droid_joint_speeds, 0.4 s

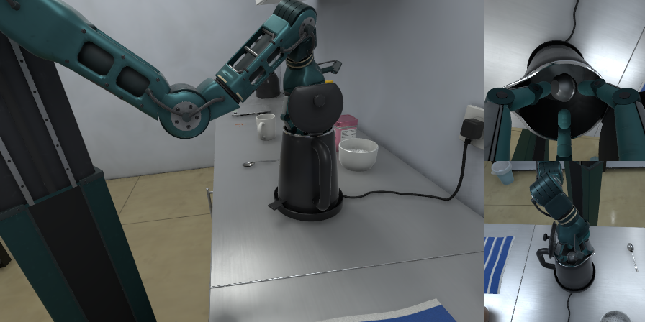R joints -57 39 89 30 -101 126, 335 463 207, 16 3 -99, 51 -86 5, 42, tips 0 -29 151, 26 15 152, -26 15 152. Torso joints 829. Camera 632 -101 436, -62 66 -43, 76 65 -10

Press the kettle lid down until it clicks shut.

[-0.03, 0.10, 0.04, 0.00, -0.11, 0.09, 0.67, 0.000, -0.006, 0.003, 0.004, 0.002, 0.002, -0.004, 0.003, 0.003, 0.000]
